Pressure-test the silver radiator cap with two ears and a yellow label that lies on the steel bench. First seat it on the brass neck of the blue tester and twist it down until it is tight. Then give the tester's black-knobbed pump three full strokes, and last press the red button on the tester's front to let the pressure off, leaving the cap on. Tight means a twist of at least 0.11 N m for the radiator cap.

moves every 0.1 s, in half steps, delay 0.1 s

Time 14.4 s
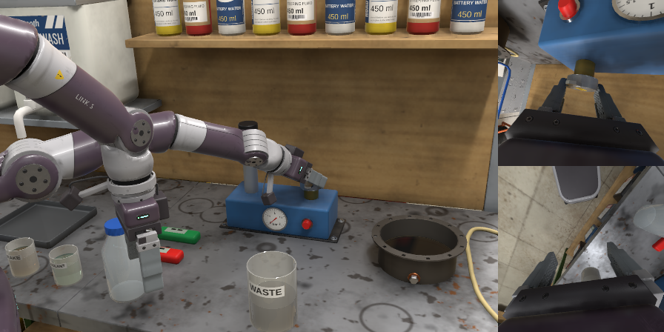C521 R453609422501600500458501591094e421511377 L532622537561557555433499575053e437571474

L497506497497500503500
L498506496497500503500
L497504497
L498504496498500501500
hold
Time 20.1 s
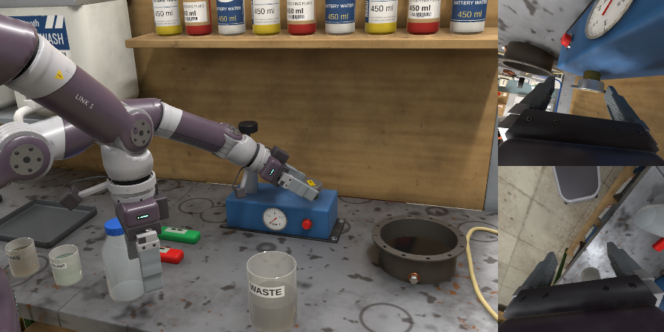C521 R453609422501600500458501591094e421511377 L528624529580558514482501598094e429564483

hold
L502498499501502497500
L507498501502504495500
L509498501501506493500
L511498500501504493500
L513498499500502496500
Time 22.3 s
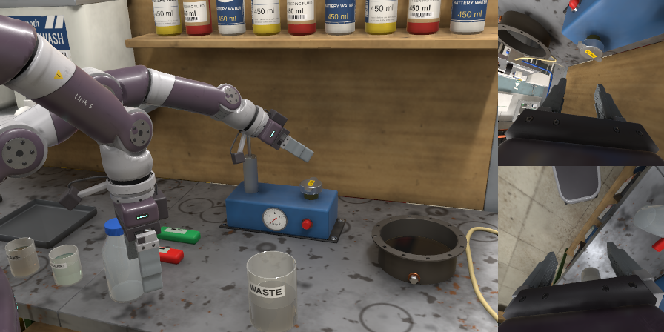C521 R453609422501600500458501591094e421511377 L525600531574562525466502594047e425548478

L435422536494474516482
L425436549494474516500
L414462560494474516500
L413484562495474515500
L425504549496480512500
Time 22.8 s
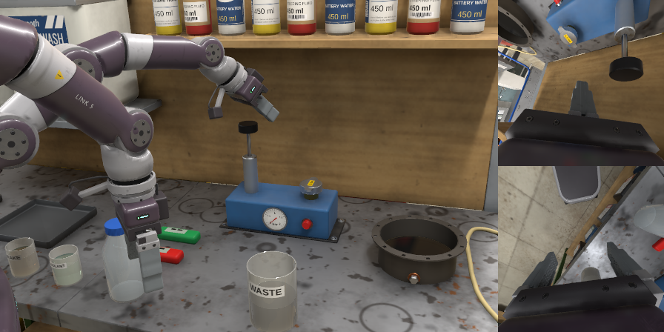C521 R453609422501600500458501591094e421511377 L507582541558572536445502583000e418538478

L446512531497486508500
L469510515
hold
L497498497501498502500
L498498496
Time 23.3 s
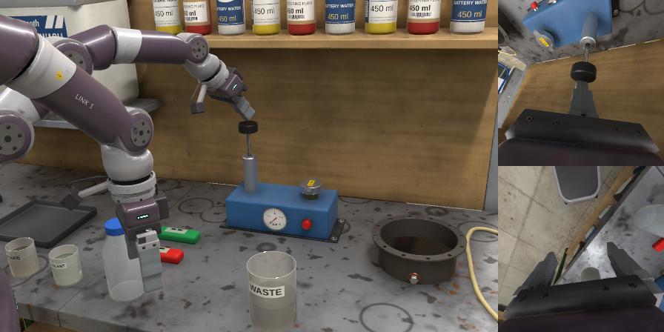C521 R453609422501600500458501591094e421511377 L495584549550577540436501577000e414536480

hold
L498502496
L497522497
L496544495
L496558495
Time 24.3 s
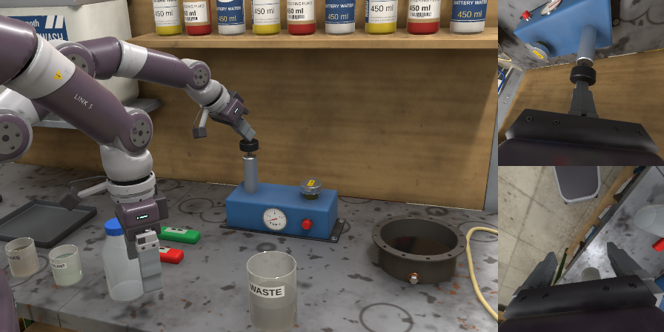C521 R453609422501600500458501591094e421511377 L495598549550576542436500577000e415538481

L497524497
L497522497
hold
hold
hold
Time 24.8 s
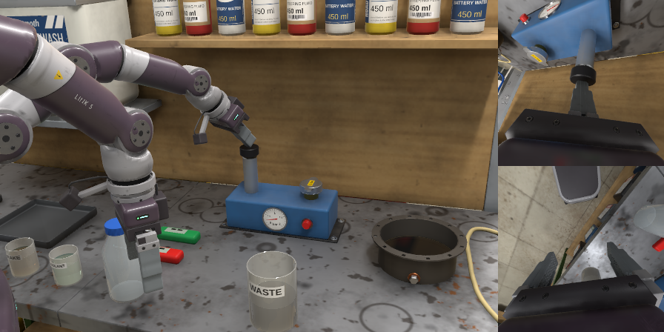C521 R453609422501600500458501591094e421511377 L495601549550576542436500577000e415538481

L497520497
L497522497
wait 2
L497500497
L497476497
L498450496
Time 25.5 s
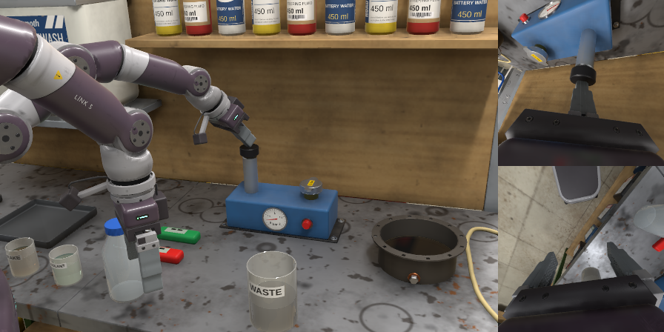C521 R453609422501600500458501591094e421511377 L495599549550576541436500577000e415537481

L498436496
L498436496
L499448498
L499494498
L499540498
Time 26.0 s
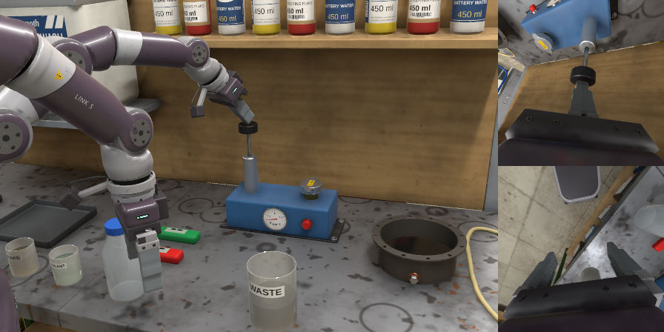C521 R453609422501600500458501591094e421511377 L495585549549577541436500577000e414536480

L499562498
L498564496
L497554497
L497546497
L497536497
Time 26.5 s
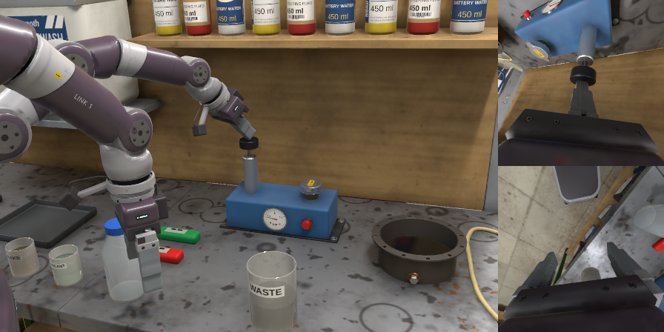C521 R453609422501600500458501591094e421511377 L495597549550576542436500577000e415537481

L497528497
L497524497
hold
L497500497
L497476497
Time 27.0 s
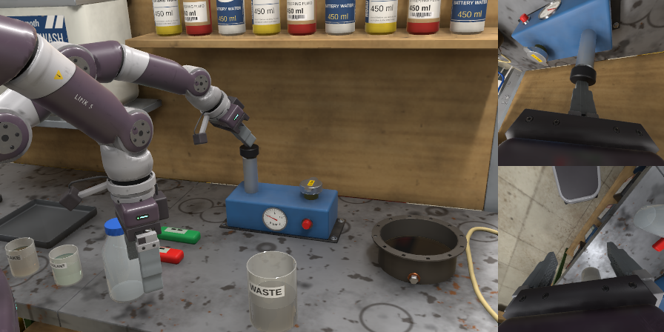C521 R453609422501600500458501591094e421511377 L495601549550576542436500577000e415538481

L497450497
L497436497
L498434496
L499448498
L499494498
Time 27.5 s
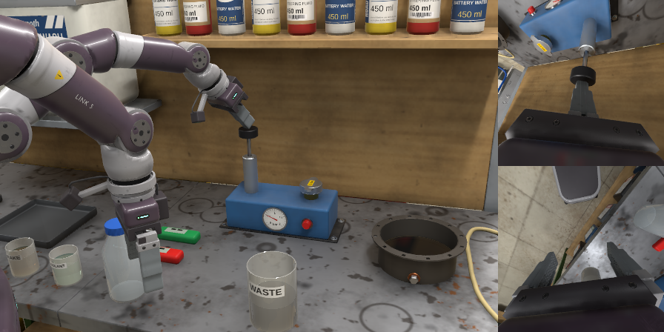C521 R453609422501600500458501591094e421511377 L495587549549577541436500577000e414536480

L499540498
L499560498
L499562498
L498556496
L498546496
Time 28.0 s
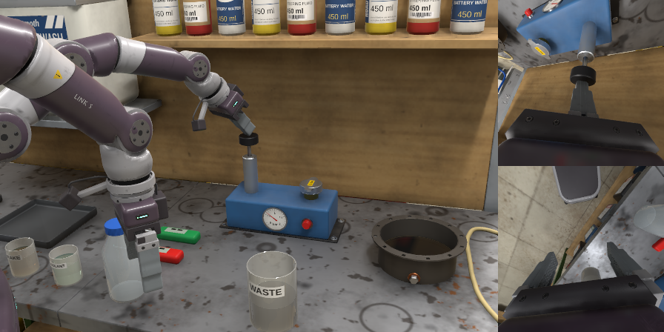C521 R453609422501600500458501591094e421511377 L495596549550576541436500577000e415537481

L498534496
L498526496
L498524496
L498522496
hold
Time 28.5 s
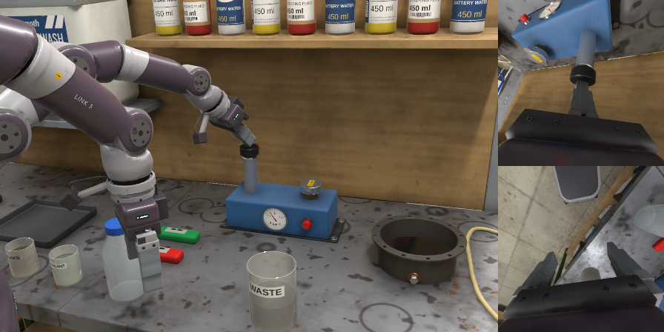C521 R453609422501600500458501591094e421511377 L495601549550576542436500577000e415538481

hold
L498498496
L498476496
L498450496
L498436496
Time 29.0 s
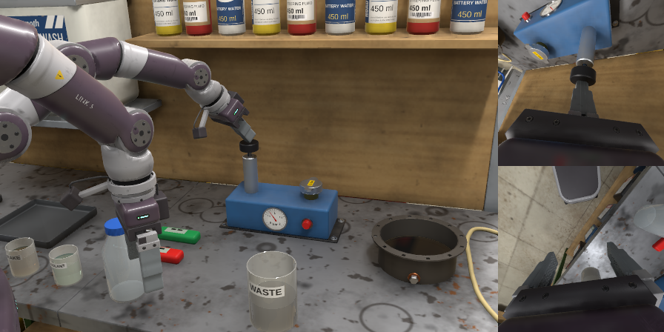C521 R453609422501600500458501591094e421511377 L495595549549577541436500577000e415537481

L499436498
L500446494
L504464472
L508480447502498499500
L510492420502496499500
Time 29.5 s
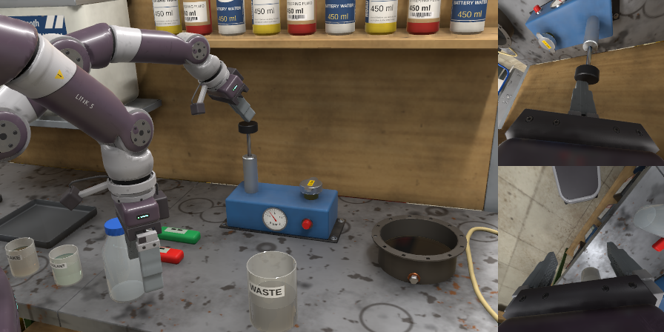C521 R453609423501600499458501591094e421511377 L496584545549577541436500576000e414534479

L515502405500494500500
L523530415500492500500
L529562434498492501500
L531582450498494501500
L531588459500494500500
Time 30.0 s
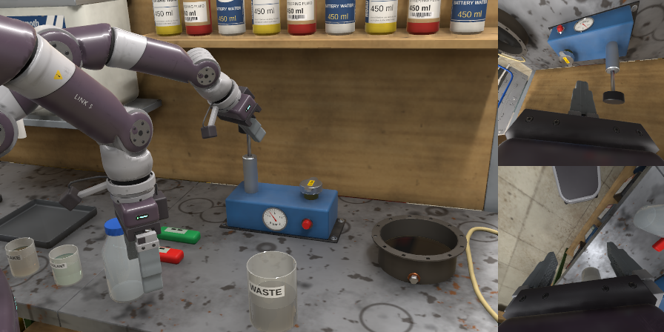C521 R453609422501600500458501591094e421511377 L502592525546577544431500572000e415530468

L531590461500494500500
L531588461500494500500
L531590461500494500500
Re501502502 L532590463501496497500e546552490
L532588463501496497500
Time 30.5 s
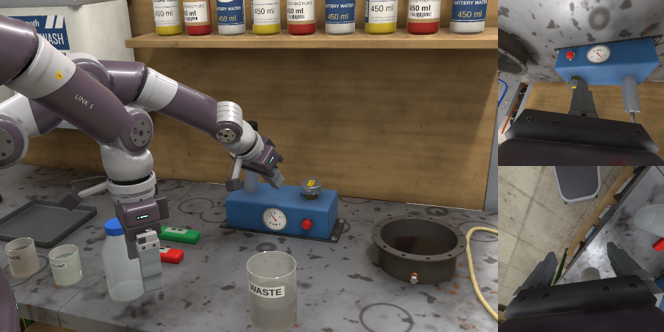C521 R453609422501600500458501591094e421511377 L512617515543577547427500568000e427541465

L530590464500494500500
L532588467500492500500
L532582474501494497500
L526562496501496497500
L521540515
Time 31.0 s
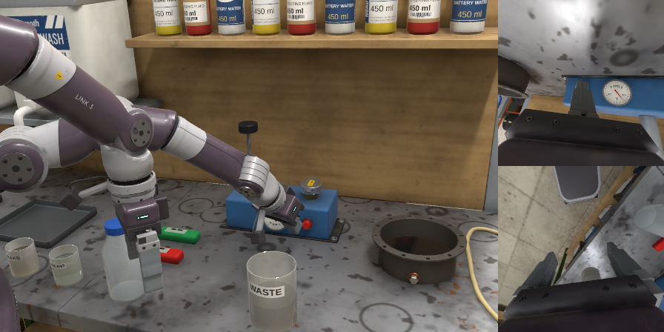C521 R453609422501600500458501591094e420511377 L520641507541577549423500564000e438560461

L514520522
L508506518
L502498510
hold
hold
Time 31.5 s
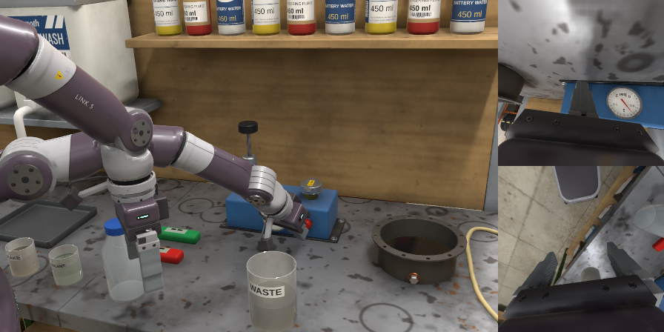C521 R453609422501600500458501591094e420511377 L523645511541577549423501564000e441570463

hold
hold
hold
L498496501
L499496503
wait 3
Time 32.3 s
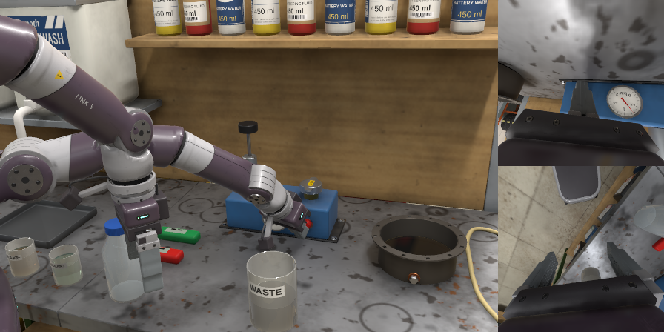C521 R453609422501600500458501591094e421511377 L523645512541577549423501564000e440570463

L500498504
L502498510
L503498512
L502498510
L501498508
L500496506
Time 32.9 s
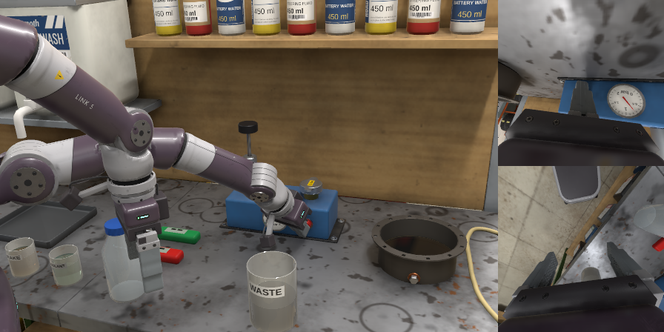C521 R453609422501600500458501591094e420511377 L524645515541577549423501564000e441573465

L500496506
L500496506
L500496504
hold
hold
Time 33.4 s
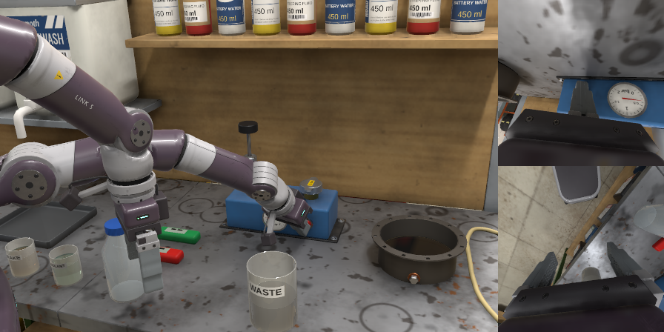C521 R453609422501600500458501591094e421511377 L525645516541577549423501564000e441574465

hold
hold
hold
hold
L492494482
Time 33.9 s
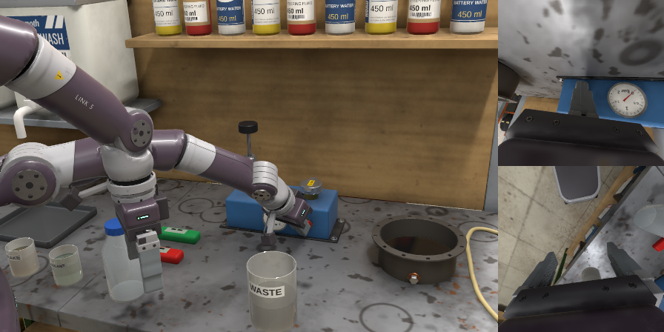C521 R453609422501600500458501591094e421511377 L525645516541577549423501564000e441574465

L484488461
L479466450
L479444450501500502540
L482426458501500502540
L484420468500500500540
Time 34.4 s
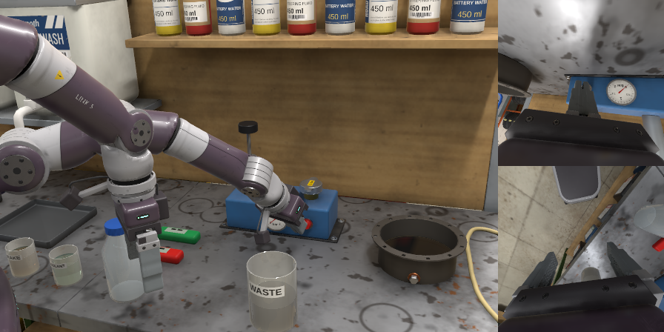C521 R453609422501600500458501591094e421511377 L521637506541576550423500564018e439562460

L486416471498500501540
L487418473499498503540
L490432476499500503523
L492452482500500500500
L494474492
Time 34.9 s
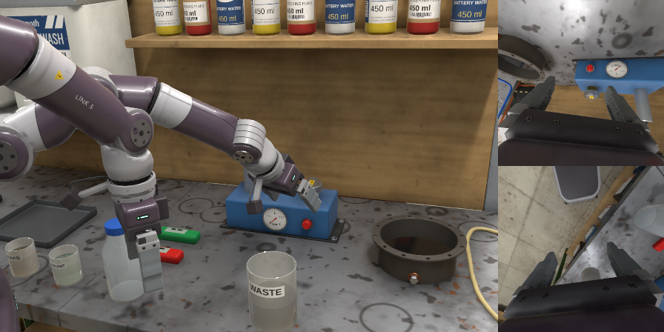C521 R453609422501600500458501591094e421511377 L519616499541577549423501564094e433545455

hold
hold
hold
hold
hold
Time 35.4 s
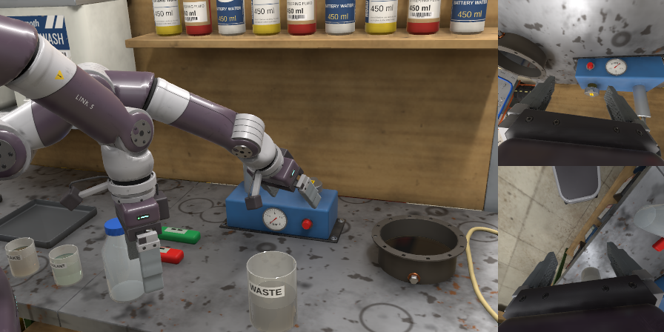C521 R453609422501600500458501591094e421511377 L519615499541577549423501564094e432544455

hold
hold
hold
hold
hold
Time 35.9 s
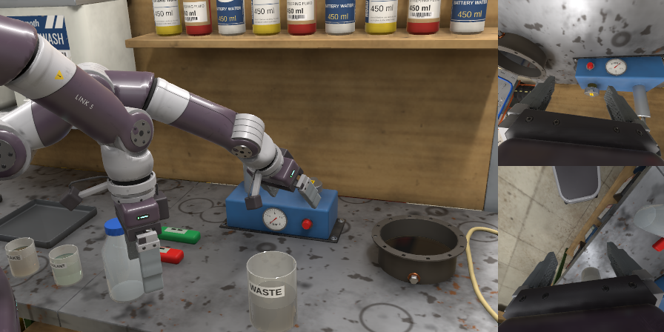C521 R453609422501600500458501591094e421511377 L519615498541577549423501564094e432544455

done
